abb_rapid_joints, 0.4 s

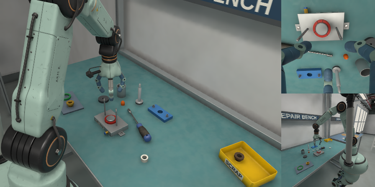R joints -30 11 113 -5 48 -22, 362 209 1015, 1 1 -100, 58 82 1, 66, tips 0 -41 146, 35 21 146, -35 21 147. Torso joints 278. Base. Camera -145 -513 1591, 57 61 -55, 74 -67 3
MoveAbsJ [-29.9,11.4,113.3,-5.2,47.9,-21.7], vmax, fine, tool0;
g_MoveTo 65.8;
Set_thumb [0.0,-41.0,146.2];
Set_index [35.1,20.8,146.1];
Set_middle [-35.4,20.6,146.9];
Set_torso [277.6];
Set_base [0.0,0.0,0.0];

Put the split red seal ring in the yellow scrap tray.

MoveAbsJ [-28.8,12.8,119.7,-5.4,41.1,-24.6], vmax, fine, tool0;
g_MoveTo 66.2;
Set_index [36.2,20.2,146.1];
Set_middle [-35.3,20.6,147.0];
